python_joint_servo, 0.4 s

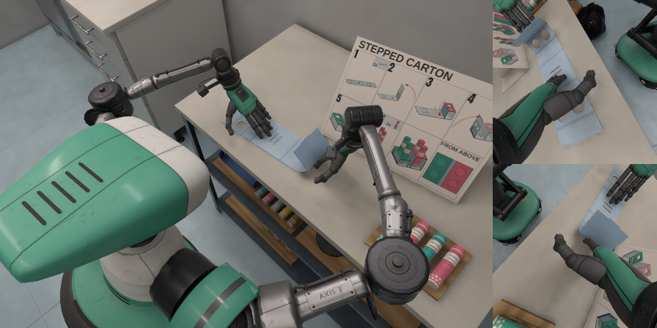R joints 115 40 -96 85 -78 86 139, 560 -181 65, -3 -50 -87, 7 86 -50, 61, tips 90 72 72, 27 143 97, 4 153 103, -18 146 97, -39 124 84. L joints 96 50 -77 84 99 -83 -53, 568 224 17, -1 29 -96, -6 95 29, 64, tips 90 -72 73, 27 -144 97, 5 -159 95, -18 -147 96, -39 -125 83. Torso joints 147. Base. Camera 59 -368 878, 37 44 -82, 65 -75 -10
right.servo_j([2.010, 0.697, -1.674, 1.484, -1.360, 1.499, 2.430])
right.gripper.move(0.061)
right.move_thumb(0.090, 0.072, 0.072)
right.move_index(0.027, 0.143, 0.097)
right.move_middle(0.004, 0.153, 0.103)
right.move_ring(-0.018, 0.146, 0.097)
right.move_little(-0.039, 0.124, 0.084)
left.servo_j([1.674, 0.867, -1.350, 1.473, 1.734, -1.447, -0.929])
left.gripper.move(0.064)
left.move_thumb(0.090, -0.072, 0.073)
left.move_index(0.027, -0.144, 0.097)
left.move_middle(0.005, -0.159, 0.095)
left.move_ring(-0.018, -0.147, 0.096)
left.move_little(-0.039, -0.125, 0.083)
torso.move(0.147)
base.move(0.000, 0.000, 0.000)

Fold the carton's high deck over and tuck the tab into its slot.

right.servo_j([2.029, 0.630, -1.656, 1.447, -1.343, 1.525, 2.462])
right.gripper.move(0.064)
right.move_thumb(0.091, 0.072, 0.072)
right.move_index(0.027, 0.144, 0.097)
right.move_middle(0.005, 0.158, 0.094)
right.move_ring(-0.018, 0.147, 0.095)
right.move_little(-0.039, 0.125, 0.083)
left.servo_j([1.675, 0.850, -1.369, 1.463, 1.709, -1.459, -0.921])
left.gripper.move(0.049)
left.move_index(0.026, -0.144, 0.096)
left.move_middle(0.002, -0.145, 0.110)
left.move_ring(-0.018, -0.147, 0.095)
torso.move(0.146)
